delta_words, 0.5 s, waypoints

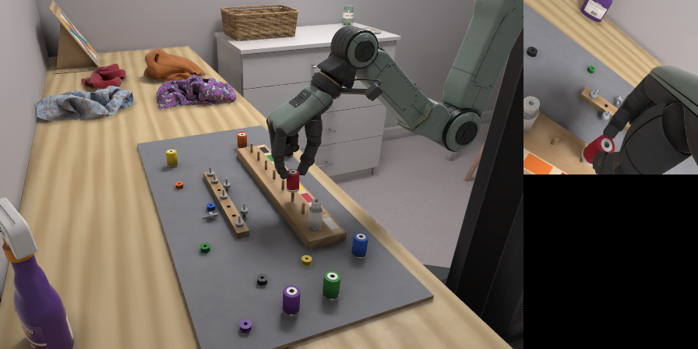R 63 407 759, -2 100 -1, -93 -2 -36, 9, tips 20 37 149, 21 76 150, 8 54 76, -14 52 67. Camera 512, 0 48 88, 100 0 0

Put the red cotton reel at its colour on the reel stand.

R down 4 tipaway 0 close 9t501509497i502490497m500499501r500500500
